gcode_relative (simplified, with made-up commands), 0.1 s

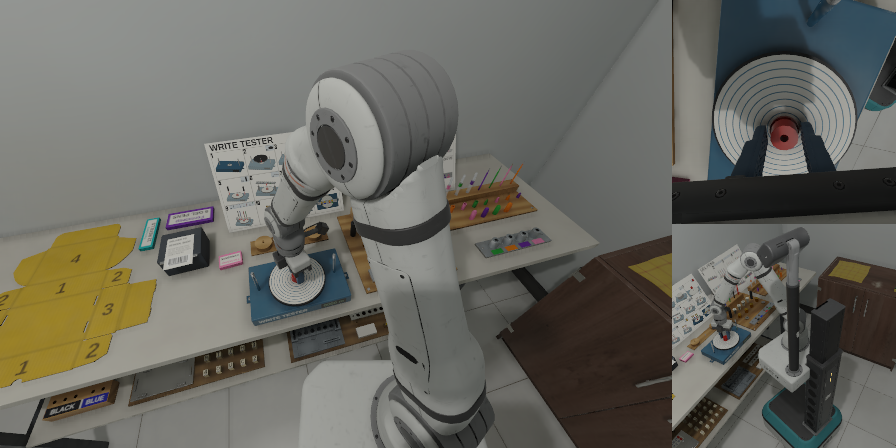R 386 257 924, 0 0 -100, -83 -55 0, 34. Base. Camera 3 150 1544, 68 0 -74, 0 -100 0

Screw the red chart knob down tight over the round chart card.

G91 G1 X0.0 Y0.0 Z0.0 A0.0 B0.0 C12.4 S34.3
